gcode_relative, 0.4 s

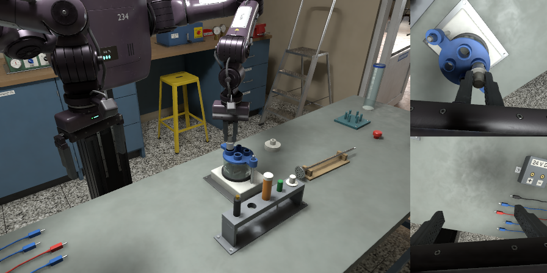R 405 -232 307, 0 0 -100, 12 -99 0, 110. L 403 209 180, -1 0 -100, -82 -57 0, 17. Base. Camera 943 -444 650, -62 62 -48, 71 70 -2

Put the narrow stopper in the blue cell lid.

T2 G91 G1 X0.7 Y-0.2 Z-17.3 A-0.1 B-0.1 C0.2 S0.2
